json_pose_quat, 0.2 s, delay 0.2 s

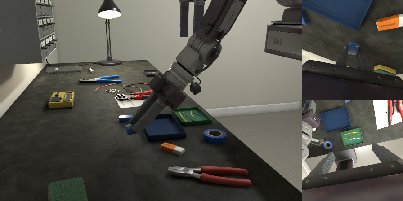R 371 -246 276, 0 0 -100, 0 -100 0, 110. L 568 -81 62, 66 -5 -75, -9 99 -14, 25. Camera 666 584 344, -19 -93 -31, -98 20 -1
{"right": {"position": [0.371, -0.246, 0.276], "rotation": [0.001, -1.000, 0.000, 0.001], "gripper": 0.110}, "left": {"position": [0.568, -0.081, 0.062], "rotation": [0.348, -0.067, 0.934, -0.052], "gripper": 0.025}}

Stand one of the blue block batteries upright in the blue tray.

{"right": {"rotation": [0.000, -1.000, 0.000, 0.001]}, "left": {"position": [0.559, -0.088, 0.086], "rotation": [0.279, -0.184, 0.933, -0.132], "gripper": 0.000}}
